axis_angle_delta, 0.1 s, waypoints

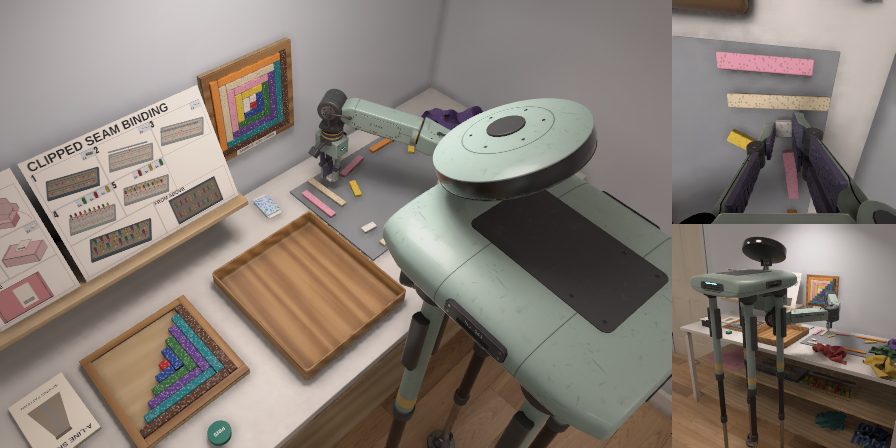R 747 -125 68, 0 0 -100, 98 17 0, 21. Base. Camera -230 635 1203, 52 -42 -74, -61 -79 2

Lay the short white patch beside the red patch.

position: -2.4 5.0 4.2; rotation: 0.09 0.95 0.28 0.2; gripper: 1.1
base: 0.0 0.0 0.0
